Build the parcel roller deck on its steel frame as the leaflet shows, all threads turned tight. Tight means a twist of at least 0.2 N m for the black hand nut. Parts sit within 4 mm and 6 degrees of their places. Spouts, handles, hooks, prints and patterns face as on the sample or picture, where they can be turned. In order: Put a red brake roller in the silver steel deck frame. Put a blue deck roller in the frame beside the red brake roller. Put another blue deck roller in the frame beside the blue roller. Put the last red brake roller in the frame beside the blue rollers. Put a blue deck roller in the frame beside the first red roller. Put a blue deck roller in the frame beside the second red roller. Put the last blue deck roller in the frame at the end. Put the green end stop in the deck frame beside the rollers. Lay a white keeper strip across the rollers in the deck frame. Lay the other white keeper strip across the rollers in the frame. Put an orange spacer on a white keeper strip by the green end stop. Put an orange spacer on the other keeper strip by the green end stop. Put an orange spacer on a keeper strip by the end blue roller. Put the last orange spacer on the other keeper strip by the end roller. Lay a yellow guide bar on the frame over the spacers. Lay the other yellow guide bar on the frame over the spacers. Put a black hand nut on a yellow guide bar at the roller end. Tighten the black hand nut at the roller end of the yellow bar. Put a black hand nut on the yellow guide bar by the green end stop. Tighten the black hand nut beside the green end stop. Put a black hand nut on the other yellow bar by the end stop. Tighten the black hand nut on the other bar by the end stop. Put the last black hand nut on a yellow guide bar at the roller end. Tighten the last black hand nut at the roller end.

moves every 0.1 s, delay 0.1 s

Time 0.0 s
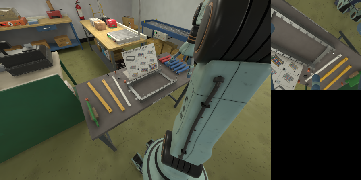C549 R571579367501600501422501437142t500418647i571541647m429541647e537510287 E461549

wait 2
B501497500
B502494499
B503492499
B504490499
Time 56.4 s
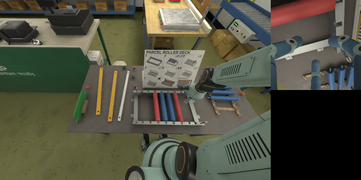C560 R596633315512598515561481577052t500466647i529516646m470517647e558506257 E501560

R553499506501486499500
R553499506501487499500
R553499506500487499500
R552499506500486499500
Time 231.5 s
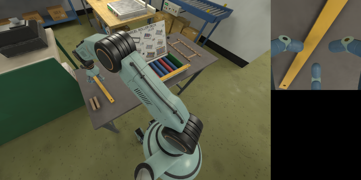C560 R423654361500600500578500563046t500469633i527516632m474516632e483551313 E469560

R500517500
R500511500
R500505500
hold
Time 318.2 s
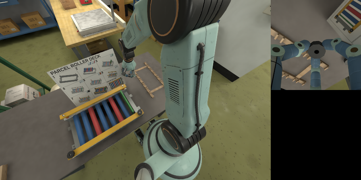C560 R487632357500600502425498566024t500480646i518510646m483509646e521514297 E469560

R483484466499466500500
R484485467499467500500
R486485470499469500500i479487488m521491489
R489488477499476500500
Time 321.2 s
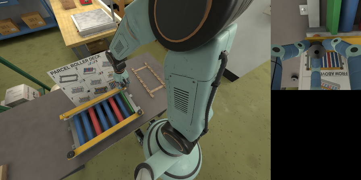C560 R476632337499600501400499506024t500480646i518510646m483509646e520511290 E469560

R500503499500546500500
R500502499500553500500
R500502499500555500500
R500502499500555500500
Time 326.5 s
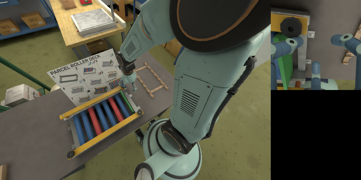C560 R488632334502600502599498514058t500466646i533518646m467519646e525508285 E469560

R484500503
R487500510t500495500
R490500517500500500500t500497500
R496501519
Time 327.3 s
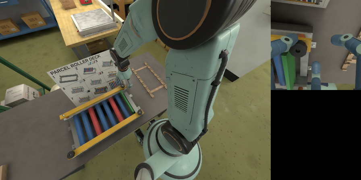C560 R485632343502600501599497514063t500458647i533518646m467519646e522511291 E469560

R515500496t500506499
R513500489t500505499
R511500482t500504499
R504500480
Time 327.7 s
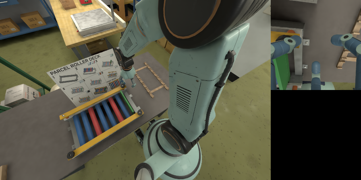C560 R490632340503600501599497514057t500467646i533518646m467519646e525509288 E469560

R497500481t500497501
R491500485t500496501
R487500489500500499500t500494501
R482500494t500494501
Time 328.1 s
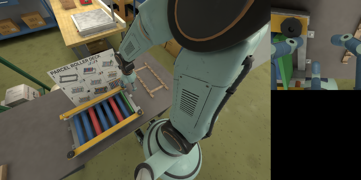C560 R488632333503600501599496514058t500466646i533518646m467519646e525508286 E469560

R477501499t500503501i496498500m505497500
R477502508499500503500t500504500m508495500
R479502514499500505500t500505500m504498500
R488501511t500505500i496498501m504498501
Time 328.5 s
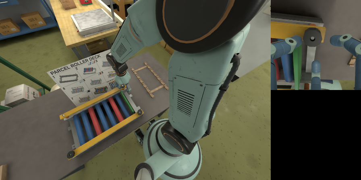C560 R479632335502600501599498514051t500467647i530517646m472516646e521511289 E469560

Rm503498500
R500500500i496498500
Rt500504499i496498499m504497499
R500500500500496501500t500501500i499500500m501500500
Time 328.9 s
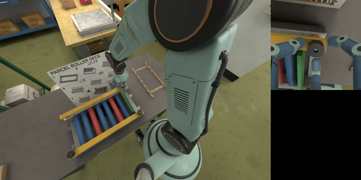C560 R476632337500600501599500514042t500472647i526515647m475514646e520511290 E469560

R500500500500477500500t500505498i494497498m506497498
R500500500500456500500t500499500i499500500m500500501
R500500500500447500500t500505499i493496498m506496498
R500500500500446500500t500498501i501500501m498501501
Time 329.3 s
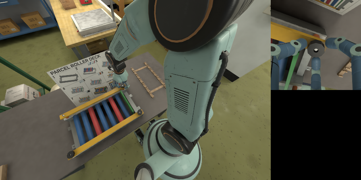C560 R476632337500600501583500556037t500474646i523513646m478513646e520511290 E469560

R500500500500446500500
R500500500500445500500
R500500500500445500500
R500500500500445500500
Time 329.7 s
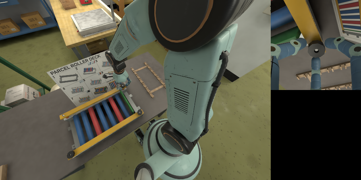C560 R476632337500600501505499600038t500473646i523513647m477513646e520511290 E469560

R500500500500445500500
R500500500500446500500
R500500500500445500500
R500500500500445500500
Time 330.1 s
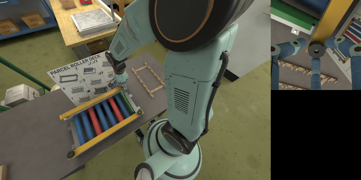C560 R476632337499600501437499578039t500473646i524513647m477514647e520511290 E469560

R500500500500445500500
R500500500500446500500
R500500500500445500500
R500500500500446500500
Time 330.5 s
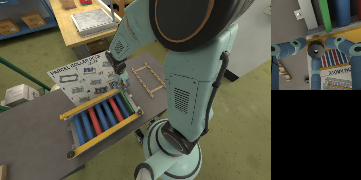C560 R476632337499600501400499506039t500473646i524513647m477514647e520511290 E469560

R500500500500445500500
R500500500500445500500
R500500500501445500500
R500500500501446500500
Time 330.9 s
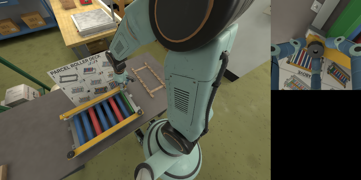C560 R476632337499600501429500430039t500473646i524513647m477514647e520511290 E469560

R500500500500446500500
R500500500500446500500
R500500500500446500500
R500500500500449500500
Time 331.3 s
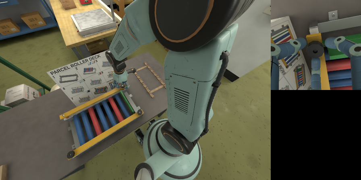C560 R476632337499600501514501401039t500473646i524513647m477514647e520511290 E469560

R500500500500468500500
hold
hold
hold
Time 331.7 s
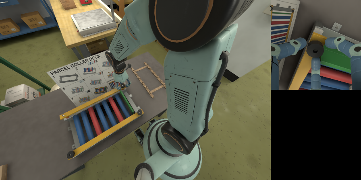C560 R476632337499600501541501409039t500473646i524513647m477514647e520511290 E469560

R500500500500500500500t500505500i496498500m504498500
hold
Rt500505500i496498500m504497500
Rt500505500i495498500m504497500
Rt500501500i496498500m504497500
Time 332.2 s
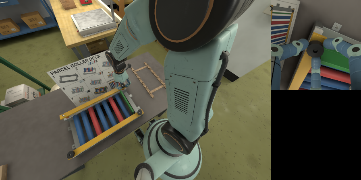C560 R476632337499600501541501409030t500477647i520511647m480511647e520511290 E469560

Ri496498500m505498500
Rt500506498i493496497m507496497
Rt500518492i481489489m519489489
Rt500527485i471483478m530483478
Rt500528484i469481476m532481476
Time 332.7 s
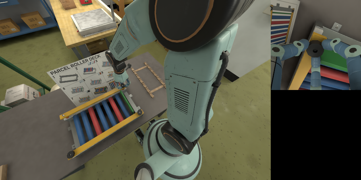C560 R476632337499600501541501409024t500480646i516510646m483510646e520511290 E469560

R500500500500512500500
R500499500500535500500m530481477
R500499500500550500500
R500499500500554500500
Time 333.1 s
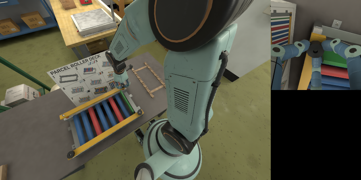C560 R476632337499600501508501400023t500480646i516510646m484511646e520511290 E469560

R500499500500555500500
R500499500500555500500
R501499500500555500500
R501499500499555500500
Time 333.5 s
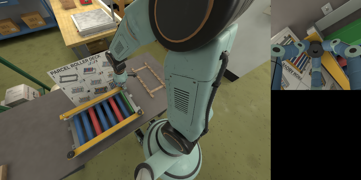C560 R476632337499600501431500427023t500480646i516510646m484511646e520511290 E469560

R501499500499555500500t500526485m529479476
R501499500500555500500
R501499499500554500500
R501499499499554500500
